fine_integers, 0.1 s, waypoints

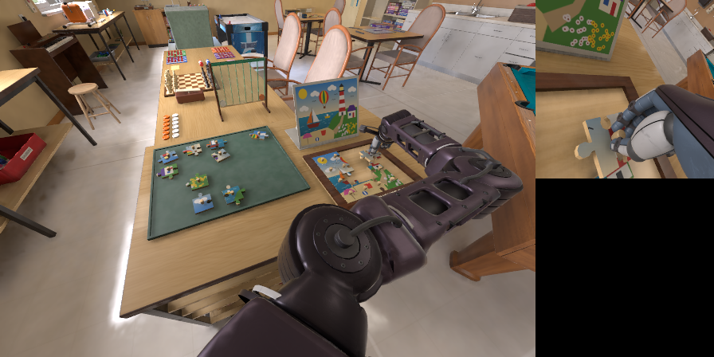R 6 -747 60, 0 0 -100, -5 -100 0, 5, tips 12 32 105, 20 49 106, 5 48 105, -8 35 51, -17 34 47. Base. Head -60 48. Camera 88 -72 511, 34 -58 -74, -87 -50 0
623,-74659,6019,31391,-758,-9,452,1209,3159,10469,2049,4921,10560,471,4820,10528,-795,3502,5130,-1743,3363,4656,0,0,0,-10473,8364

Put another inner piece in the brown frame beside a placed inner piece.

632,-74687,5558,31338,-475,-18,0,1277,3686,10310,1948,4698,10497,555,4540,10426,-800,3514,5106,-1804,3261,4801,-54,-68,-6,-10470,8364
